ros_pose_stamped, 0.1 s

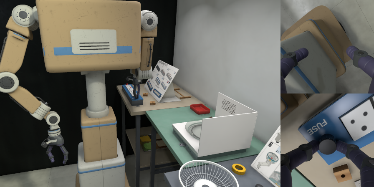R 353 -316 931, 1 0 -100, 80 -60 1, 21, tips 0 -19 145, 0 19 147. L -56 224 755, -18 -2 -98, 53 84 -11, 58, tips 0 38 146, 0 -37 147. Base. Camera -1019 50 1454, 91 -26 -34, -27 -96 1
right_pose: {position: {x: 0.3527, y: -0.3160, z: 0.9307}, orientation: {x: 0.894, y: 0.448, z: 0.005, w: 0.002}}
right_gripper: {position: 0.0207}
right_thumb: {thumb_x: 0.0000, thumb_y: -0.0187, thumb_z: 0.1452}
right_index: {index_x: 0.0000, index_y: 0.0186, index_z: 0.1469}
left_pose: {position: {x: -0.0555, y: 0.2244, z: 0.7550}, orientation: {x: -0.280, y: -0.956, z: 0.035, w: 0.082}}
left_gripper: {position: 0.0581}
left_thumb: {thumb_x: 0.0000, thumb_y: 0.0377, thumb_z: 0.1463}
left_index: {index_x: 0.0000, index_y: -0.0370, index_z: 0.1467}
base: {forward: 0.0000, left: 0.0000, turn_left: 0.000}

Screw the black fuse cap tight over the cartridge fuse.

right_pose: {position: {x: 0.3512, y: -0.3148, z: 0.9314}, orientation: {x: 0.977, y: 0.212, z: 0.003, w: -0.001}}
right_gripper: {position: 0.0061}
right_thumb: {thumb_x: 0.0000, thumb_y: -0.0080, thumb_z: 0.1407}
right_index: {index_x: 0.0000, index_y: -0.0038, index_z: 0.1371}
left_pose: {position: {x: -0.0555, y: 0.2245, z: 0.7550}, orientation: {x: -0.280, y: -0.956, z: 0.035, w: 0.082}}
left_gripper: {position: 0.0588}
left_thumb: {thumb_x: 0.0000, thumb_y: 0.0383, thumb_z: 0.1459}
left_index: {index_x: 0.0000, index_y: -0.0381, index_z: 0.1467}
